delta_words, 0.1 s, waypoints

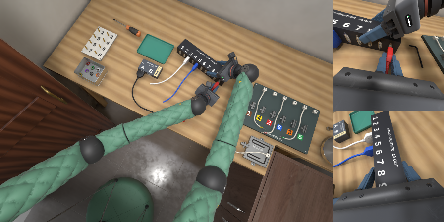R 258 930 488, -56 67 48, 65 0 76, 72. L 260 945 386, 56 50 66, 76 0 -65, 14. Camera 977, 1 97 26, 100 -1 0

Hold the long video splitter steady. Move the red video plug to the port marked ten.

R right 0 tipaway 1 close 10 L right 5 up 1 away 8 ccw 1 close 14
